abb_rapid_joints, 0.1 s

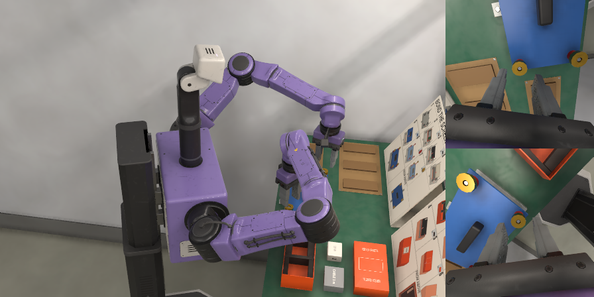R joints 115 25 85 115 81 104 116, 358 -9 116, 0 0 -100, -87 -50 0, 42. L joints 130 32 54 91 95 94 -113, 530 158 116, 0 0 -100, -77 64 0, 42. Torso joints 566. Base. Camera -98 -1337 1325, 14 79 -59, 98 -18 0
T_ROB_R: MoveAbsJ [115.4,25.2,85.0,115.2,80.7,103.7,115.6], vmax, fine, tool0;
T_ROB_R: g_MoveTo 41.6;
T_ROB_L: MoveAbsJ [129.7,31.6,53.9,91.4,95.3,94.1,-112.8], vmax, fine, tool0;
T_ROB_L: g_MoveTo 41.6;
Set_torso [566.3];
Set_base [0.0,0.0,0.0];

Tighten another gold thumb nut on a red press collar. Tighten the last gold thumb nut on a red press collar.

T_ROB_R: MoveAbsJ [120.1,31.7,87.2,118.7,83.7,108.6,111.3], vmax, fine, tool0;
T_ROB_L: MoveAbsJ [133.3,32.9,52.3,86.8,95.2,100.3,-121.4], vmax, fine, tool0;
